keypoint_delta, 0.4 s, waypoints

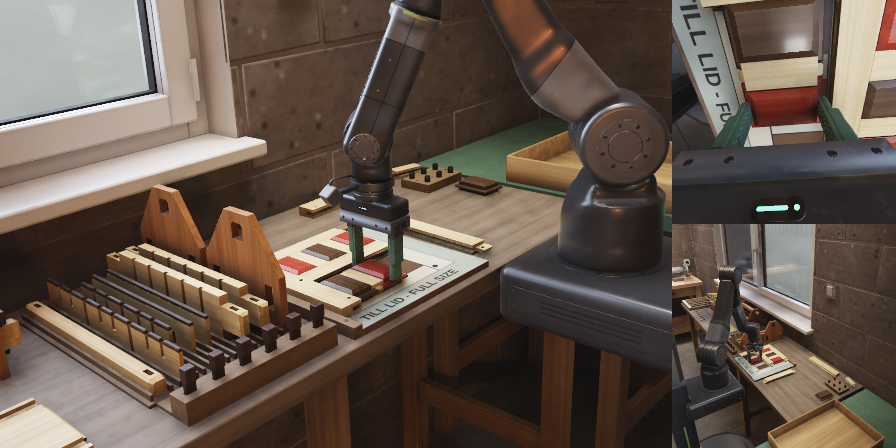R 36 520 1200, 0 100 0, -71 0 70, 71. Base. Camera 1359, -2 35 94, 100 6 0

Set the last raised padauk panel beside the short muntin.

R500501500510499489489499510
